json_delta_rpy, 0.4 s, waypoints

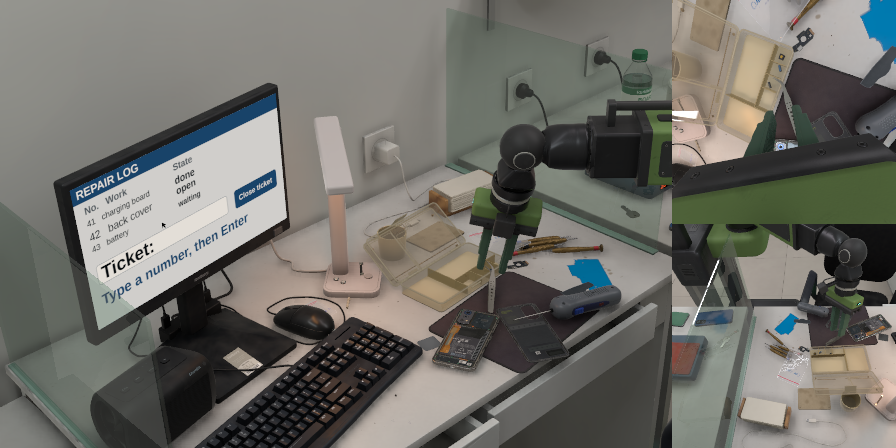R 435 -476 73, -5 -26 -96, -63 76 -18, 26. Camera 1571 524 1010, -54 -68 -49, -76 65 -5

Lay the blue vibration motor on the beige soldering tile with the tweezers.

{"arm": {"position": {"x": -0.3, "y": 0.0, "z": -46.6}, "rotation": {"roll": -0.2, "pitch": 0.1, "yaw": 0.2}}}
